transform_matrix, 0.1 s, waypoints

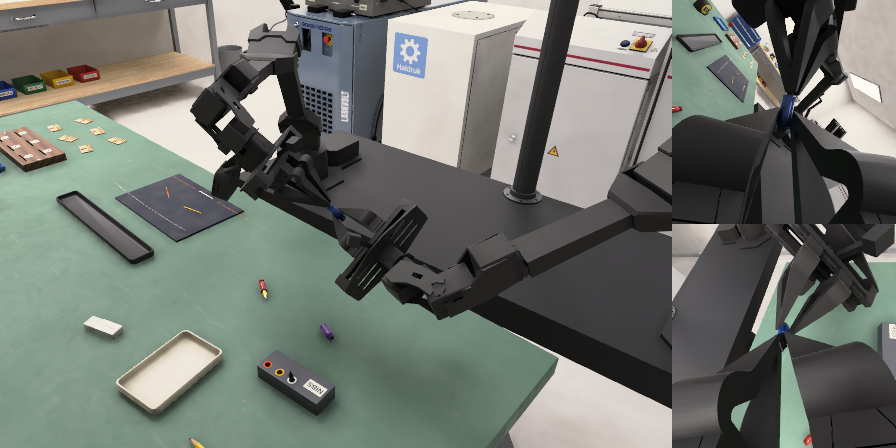R 422 -80 210, -38 65 -66, 89 44 -8, 5. L 410 -49 187, -25 -97 6, -72 23 66, 11. Camera 920 371 587, -65 -55 -53, -65 76 0
right matrix: -0.238 0.894 -0.380 0.422 0.624 0.441 0.645 -0.080 0.744 -0.084 -0.662 0.210; gripper: 0.005
left matrix: 0.651 -0.716 -0.254 0.410 -0.128 0.227 -0.966 -0.049 0.749 0.661 0.056 0.187; gripper: 0.011

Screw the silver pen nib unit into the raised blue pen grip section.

right matrix: 0.308 0.873 -0.379 0.422 0.762 0.012 0.647 -0.079 0.569 -0.488 -0.662 0.211; gripper: 0.000
left matrix: 0.659 -0.708 -0.252 0.412 -0.127 0.225 -0.966 -0.047 0.741 0.669 0.058 0.187; gripper: 0.008
